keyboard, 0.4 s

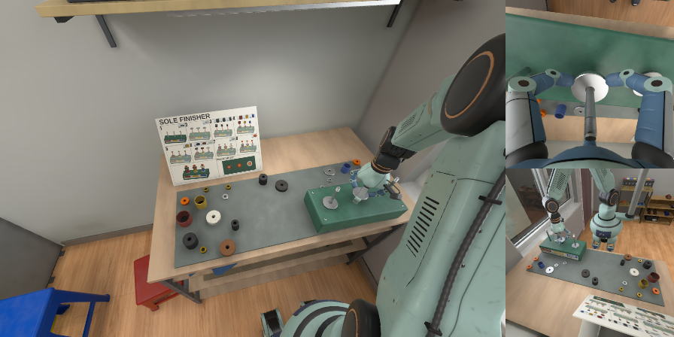R 396 607 394, 0 100 0, -98 0 21, 50, tips 0 -33 135, 29 17 135, -29 17 135. Base. Camera 1534, 0 76 65, 100 0 0

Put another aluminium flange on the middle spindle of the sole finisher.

> f15 s1 x15 thumb 0 -3 1 index 4 1 1 middle -4 2 2
